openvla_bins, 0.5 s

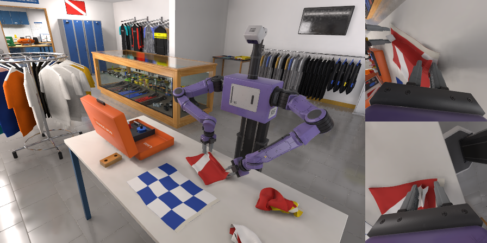R 168 198 1391, -2 91 41, 89 -18 43, 40. L 268 288 1178, -41 45 80, 32 89 -34, 24. Base. Camera 776, 2 -91 -41

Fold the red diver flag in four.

129 114 122 128 128 128 109 139 115 108 128 128 128 78 128 128 128
